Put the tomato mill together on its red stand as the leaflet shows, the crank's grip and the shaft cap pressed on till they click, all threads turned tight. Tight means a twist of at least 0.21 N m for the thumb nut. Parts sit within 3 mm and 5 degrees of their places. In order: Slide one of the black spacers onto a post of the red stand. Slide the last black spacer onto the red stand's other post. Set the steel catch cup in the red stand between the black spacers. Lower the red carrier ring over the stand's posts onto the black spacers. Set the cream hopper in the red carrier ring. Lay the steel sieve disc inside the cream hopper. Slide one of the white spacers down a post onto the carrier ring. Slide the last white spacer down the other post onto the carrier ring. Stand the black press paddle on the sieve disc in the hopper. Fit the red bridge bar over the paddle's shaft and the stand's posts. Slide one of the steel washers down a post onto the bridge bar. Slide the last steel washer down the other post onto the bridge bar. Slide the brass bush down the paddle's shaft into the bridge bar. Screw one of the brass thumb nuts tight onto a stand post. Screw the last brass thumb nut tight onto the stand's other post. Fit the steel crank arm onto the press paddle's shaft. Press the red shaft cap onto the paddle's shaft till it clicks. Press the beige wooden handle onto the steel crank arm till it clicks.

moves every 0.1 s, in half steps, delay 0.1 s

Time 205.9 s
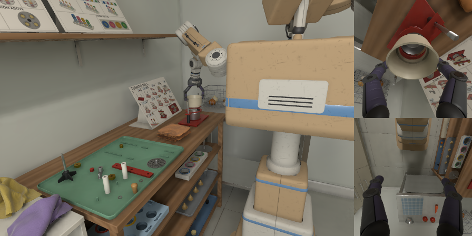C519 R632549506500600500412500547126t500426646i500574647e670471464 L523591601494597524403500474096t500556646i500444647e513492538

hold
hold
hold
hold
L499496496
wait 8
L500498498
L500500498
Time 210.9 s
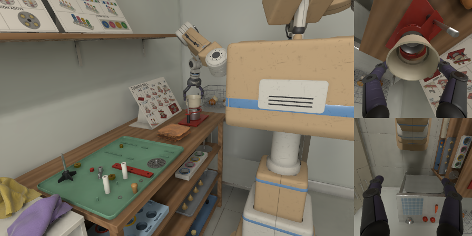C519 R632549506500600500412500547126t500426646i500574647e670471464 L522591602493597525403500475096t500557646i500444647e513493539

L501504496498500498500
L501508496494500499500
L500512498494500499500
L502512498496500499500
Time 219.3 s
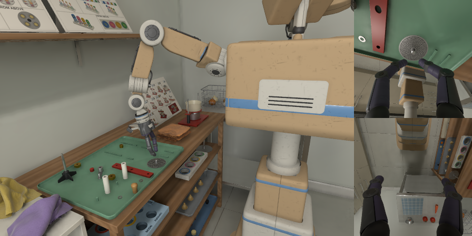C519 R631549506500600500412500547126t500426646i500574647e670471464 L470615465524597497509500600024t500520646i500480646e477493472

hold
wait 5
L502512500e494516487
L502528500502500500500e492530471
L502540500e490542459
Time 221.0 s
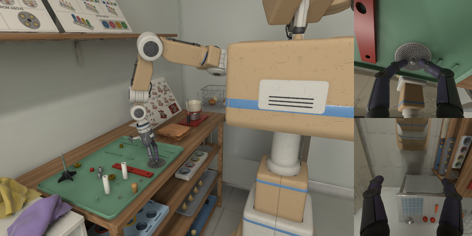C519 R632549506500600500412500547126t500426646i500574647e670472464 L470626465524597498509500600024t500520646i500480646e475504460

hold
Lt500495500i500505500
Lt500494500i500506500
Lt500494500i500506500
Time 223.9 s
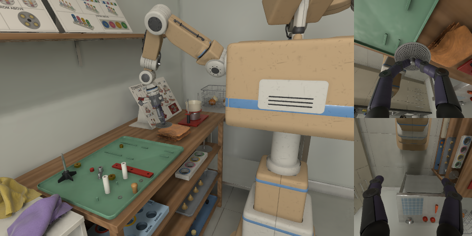C519 R632549506500600500412500547126t500426646i500574647e670471464 L479594508524597501497500600006t500511646i500488646e484481478

L531458596502490500500
L531458598502490500500
L533460596502488498500
L535462596502488498500
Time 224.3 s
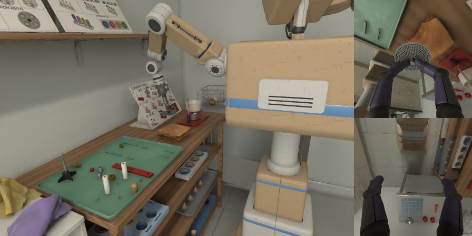C519 R632549506500600500412500547126t500426646i500574647e670471464 L485586530524597502490500600006t500511646i500488646e485479484

L537464596502490500500
L541464597502490500500
L543466597502490500500
L543468597502490500500
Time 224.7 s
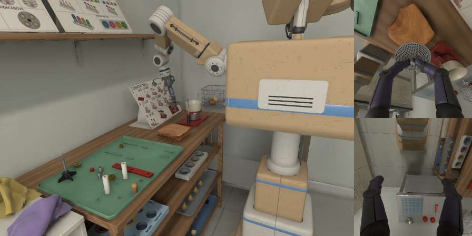C519 R632549506500600500412500547126t500426646i500574647e670471464 L493579551524597504482500598006t500511646i500488646e486481495

L545472594502490500500
L549476596502490500500
L551480595502488500500
L551484595502488500500
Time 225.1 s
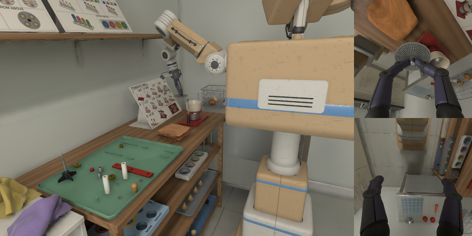C519 R632549506500600500412500547126t500426646i500574647e670471464 L503574571523597506475501597006t500511646i500488646e490483510

L555492593502490500500
L559504592502492500500
L557520582502494500500
L551536569504494499500
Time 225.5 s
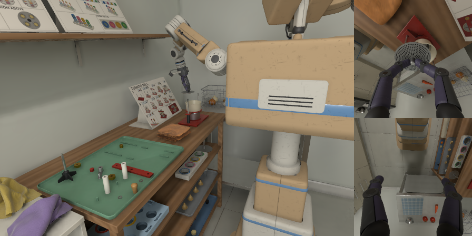C519 R632549506500600500412500547126t500426646i500574647e670471464 L515575591523597506468501595006t500511646i500488646e501486527

L538548549504496499500
L525554531504496499500
L512546512
L505534503
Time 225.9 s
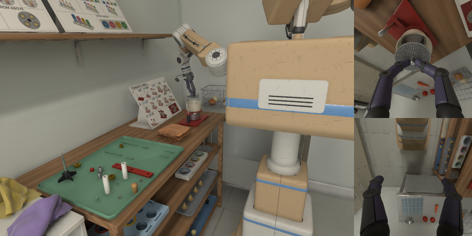C519 R632549506500600500412500547126t500426646i500574647e670471464 L522586601523597508465501594006t500511646i500488646e509495538

L502518498
L501506496
hold
hold
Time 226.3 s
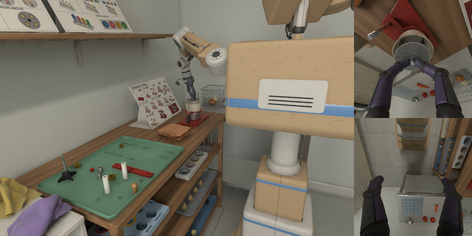C519 R632549506500600500412500547126t500426646i500574647e670471464 L522590602523597509465500594006t500511646i500488646e509498539

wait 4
L501494494
hold
hold
hold
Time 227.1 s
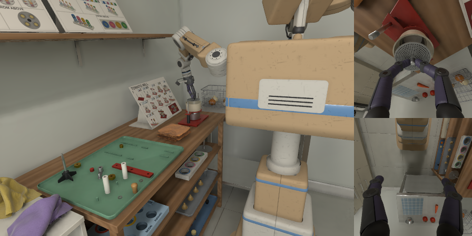C519 R632549506500600500412500547126t500426646i500574647e670471464 L522590601523597509465500594006t500511646i500488646e509498539

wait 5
L499498496
L502500498500498502500
L502506498
L502512500498500502500
L502522500
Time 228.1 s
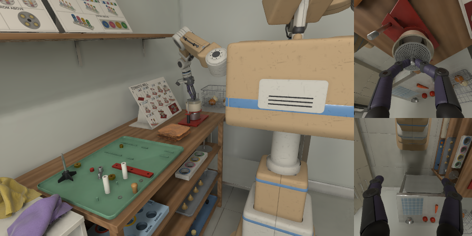C519 R632549506500600500412500547126t500426646i500574647e670471464 L522591602522597509464500593006t500511646i500488646e509498539

L502530498500500502500
L499536496
L501536496
L501532496
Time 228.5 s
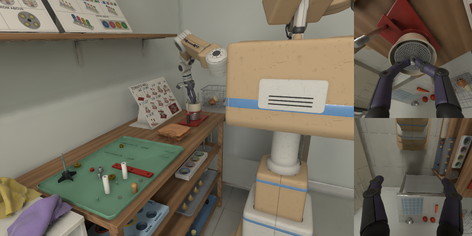C519 R632549506500600500412500547126t500426646i500574647e670471464 L522598602521597508464500593006t500511646i500488646e510502542

L501528496
L501520496
L499516496
L499510496
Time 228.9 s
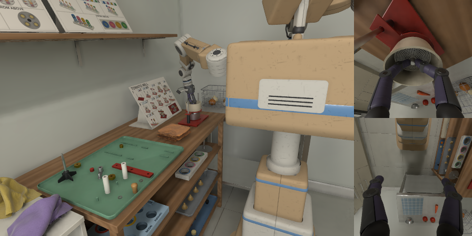C519 R632549506500600500412500547126t500426646i500574647e670471464 L522605602521597508464500593006t500511646i500488646e511507543

L501504496
L501500496
L501500496
hold
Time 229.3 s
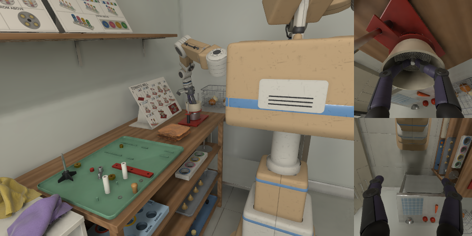C519 R632549506500600500412500547126t500426646i500574647e670471464 L522607602521597508464500593006t500511646i500488646e511508543

hold
Lt500494497i500510496
Lt500500499i500501500
Lt500502500i500498500
Lt500504500i500496500
Li500496500
hold
Lt500503500i500496500
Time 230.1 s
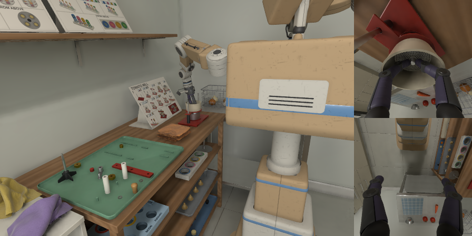C519 R632549506500600500412500547126t500426646i500574647e670471464 L523606602521597508464500593010t500514646i500487646e511508544

Lt500504500i500495500
Li500494500
Lt500505500i500493500
Lt500505501
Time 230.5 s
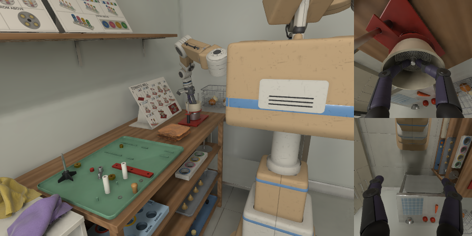C519 R632549506500600500412500547126t500426646i500574647e670471464 L522606602521597509464500593009t500514645i500488646e511508544

Lt500506501i500491501
hold
Li500490501
Lt500506502i500489502
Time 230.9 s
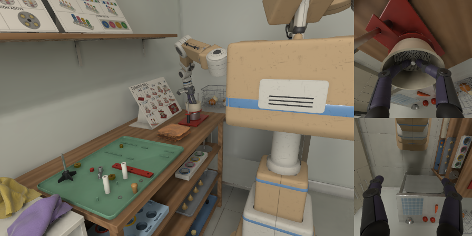C519 R632549506500600500412500547126t500426646i500574647e670471464 L522606602521597509464499593010t500514645i500488645e511508544

Li500488502
Lt500507502
Li500488502
Lt500497501i500495502
L501500494t500496500i500497501
Lt500495500
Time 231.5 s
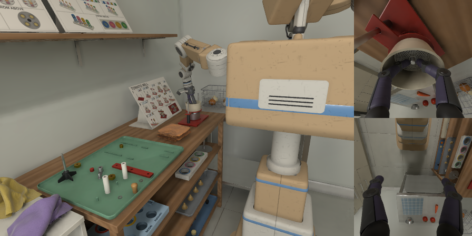C519 R632549506500600500412500547126t500426646i500574647e670471464 L522606602521597509464499593013t500515646i500486646e511508543

L501496494t500494500
Lt500497499i500504499
Lt500493496i500513495
Lt500490494i500520492
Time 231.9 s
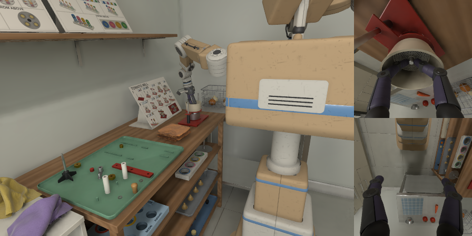C519 R632549506500600500412500547126t500426646i500574647e670471464 L522606602521597508464500593009t500510647i500484647e511508543

L501494496t500489494i500519492
L501492496t500488494
L501490496
L499490496
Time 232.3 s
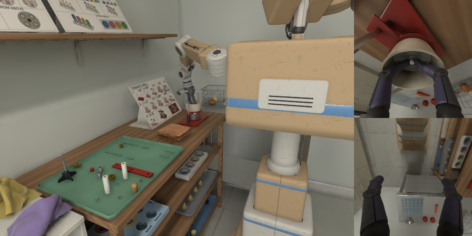C519 R632549506500600500412500547126t500426646i500574647e670471464 L522606602521597508464500593006t500509645i500487646e511508543

hold
hold
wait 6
L504496497
L504498499
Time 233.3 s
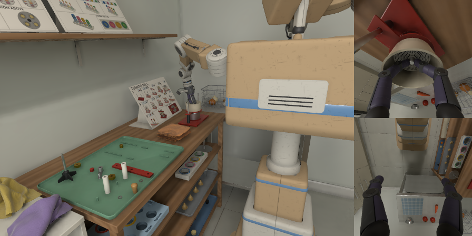C519 R632549506500600500412500547126t500426646i500574647e670471464 L522606602521597508464500593006t500509645i500487646e510507543

L504500499
L504500497
L501500496
L501500494
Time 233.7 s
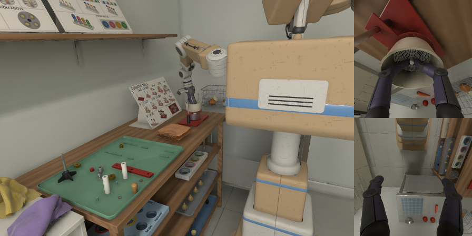C519 R632549506500600500412500547126t500426646i500574647e670471464 L523606603521597508464500593006t500509645i500487646e511508544

hold
L501498496
hold
hold
hold
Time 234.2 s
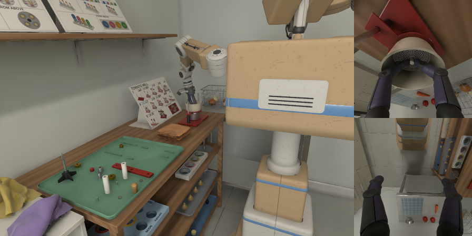C519 R632549506500600500412500547126t500426646i500574647e670471464 L523607602521597508464500593006t500510645i500487646e511508544

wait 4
Lt500491496i500515494
Lt500497499i500506498
Lt500501500i500499500
Lt500503500i500497500
Lt500503500i500496500
L499498496i500497500
hold
Lt500502500i500496500
Lt500503500
Li500495500
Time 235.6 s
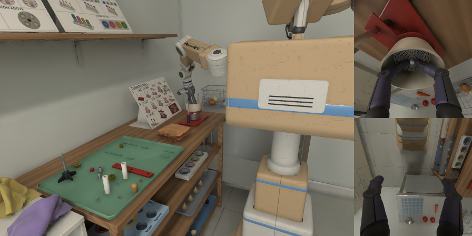C519 R632549506500600500412500547126t500426646i500574647e670471464 L523607602521597508464500593010t500512645i500486646e511508544

Lt500504500
Li500494501
Li500493501
L501498496t500504500i500492501
L501496496
L501492496t500505501i500491501
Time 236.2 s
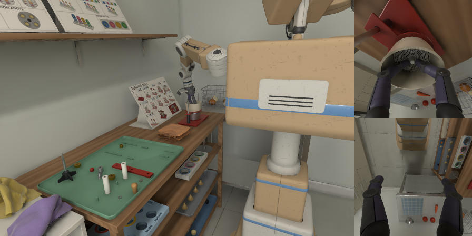C519 R632549506500600500412500547126t500426646i500574647e670471464 L523606603521597508464500593010t500512644i500485645e511508544

L501486494
L501468494i500493501
L501452496i500499501
L501448496t500495499i500510498
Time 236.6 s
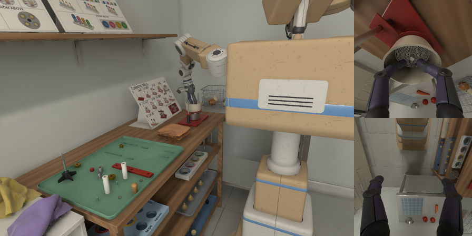C519 R631549506500600500412500547126t500426646i500574647e670471464 L523602602521597508464500593022t500517645i500478646e511506543

L501456496t500489496i500519494
L499472496t500501501i500501500
Lt500506502i500496502
hold
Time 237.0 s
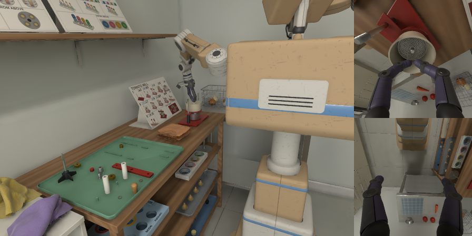C519 R632549506500600500412500547126t500426646i500574647e670471464 L523595602521597508464500593008t500513645i500488644e510501541

hold
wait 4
L502496498
Lt500504500i500496500
L501486496t500507500i500493500
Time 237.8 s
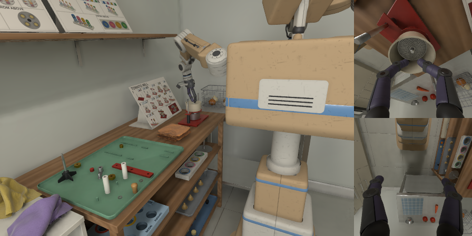C519 R632549506500600500412500547126t500426646i500574647e670471464 L523595602521597508464500593018t500518646i500483646e511501541

L501472496
L501454496
L501438496
L501430496
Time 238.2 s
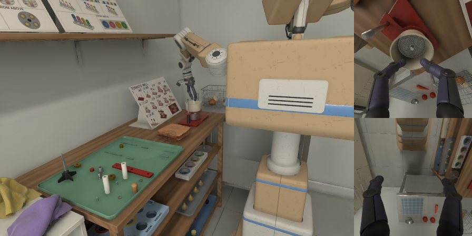C519 R632549506500600500412500547126t500426646i500574647e670471464 L523591602521597508464500593031t500524646i500477646e511498540

L501432496
L501444496
L501460496
L499480496
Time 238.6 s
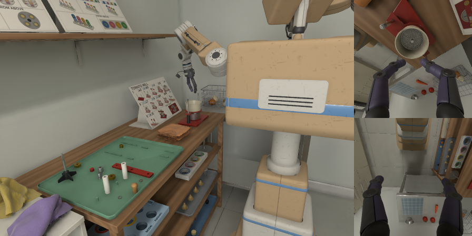C519 R632549506500600500412500547126t500426646i500574647e670471464 L523578602521597509464500593032t500525646i500476646e512491537

L502490498
hold
L501496496
hold
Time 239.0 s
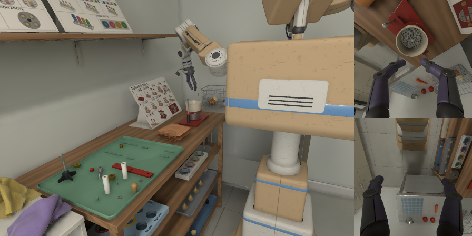C519 R632549506500600500412500547126t500426646i500574647e670471464 L523575603521597508464500593032t500525646i500476646e512490537

B493498500
B480494500
B465490500
B455487500
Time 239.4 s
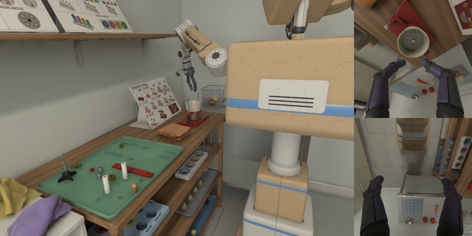C519 R631549504500600499412500547126t500426646i500574647e670471460 L522576600521597508464500593032t500525646i500476646e511490533

B450486500
B453487500
B463489500
B476493500
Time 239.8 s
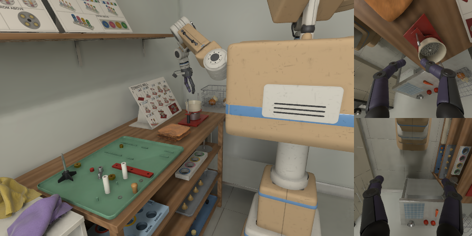C519 R626549482500600500412500547126t500426646i500574647e666471441 L518574578521597509464500593032t500525646i500476646e507490513

hold
hold
hold
hold
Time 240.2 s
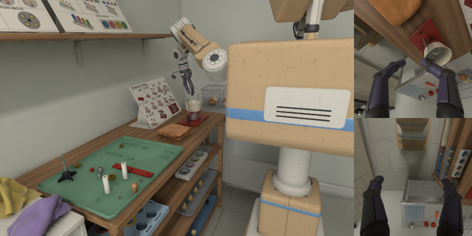C519 R625549477500600500412500547126t500426646i500574647e664471435 L517576573521597508464500593032t500525646i500476646e507491508

hold
hold
hold
hold
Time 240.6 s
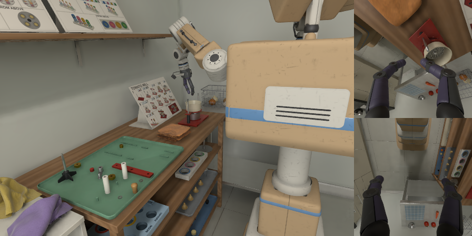C519 R625549477500600500412500547126t500426646i500574647e664471435 L517575573521597508464500593032t500525646i500476646e506490507

hold
hold
L501492494
L499490494
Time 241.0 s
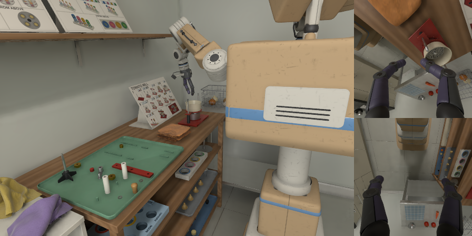C519 R625549477500600500412500547126t500426646i500574647e664471435 L517575573521597508464500593032t500525646i500476646e506490508

L496482488
L490478477
L480482459
L469494440500502500500
